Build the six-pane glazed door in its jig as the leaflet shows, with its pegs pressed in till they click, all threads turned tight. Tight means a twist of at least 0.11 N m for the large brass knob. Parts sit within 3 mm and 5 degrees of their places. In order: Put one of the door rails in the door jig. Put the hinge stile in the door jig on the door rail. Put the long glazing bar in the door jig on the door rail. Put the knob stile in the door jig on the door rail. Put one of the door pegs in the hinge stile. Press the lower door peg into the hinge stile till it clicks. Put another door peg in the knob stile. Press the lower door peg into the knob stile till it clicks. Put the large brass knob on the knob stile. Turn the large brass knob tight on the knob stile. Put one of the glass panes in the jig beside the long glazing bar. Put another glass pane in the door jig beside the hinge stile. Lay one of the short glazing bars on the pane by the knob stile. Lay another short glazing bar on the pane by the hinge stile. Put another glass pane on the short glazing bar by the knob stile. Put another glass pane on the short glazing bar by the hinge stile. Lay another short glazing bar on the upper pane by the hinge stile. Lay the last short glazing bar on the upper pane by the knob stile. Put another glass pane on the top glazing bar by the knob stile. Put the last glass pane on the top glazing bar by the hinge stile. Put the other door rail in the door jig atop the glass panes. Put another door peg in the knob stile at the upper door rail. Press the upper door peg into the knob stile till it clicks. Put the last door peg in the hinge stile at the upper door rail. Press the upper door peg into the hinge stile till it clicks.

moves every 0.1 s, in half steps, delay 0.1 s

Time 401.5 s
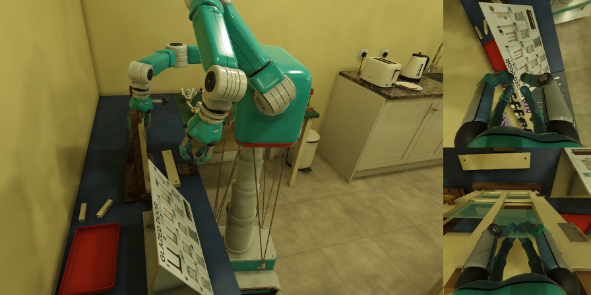C533 R433631477492600499453496412005t500491623i509500623m500510623r491500624e459577546 L492598386469594513576516563019t500516623i517500623m500484623r483500623e495513442

R502548500i493498496m499493496r509498495
R502534500i493498496m499493496r509498495
R502522502i493498496m499493496r509498495
R502516502i493498496m499493496r509498495
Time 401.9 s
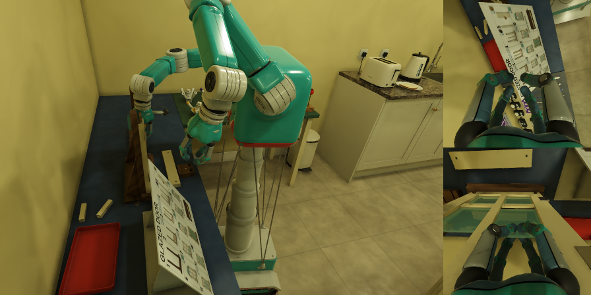C533 R433641477491600500453495412005t500491623i509500623m500510623r491500624e460583546 L492598386469594513576516563019t500516623i517500623m500484623r483500623e495513441

R502506500i493498496m499493496r509498495
Ri493498496m499493496r509498495
Ri493498496m499493497r509498495
Ri493498497m499493497r509498495
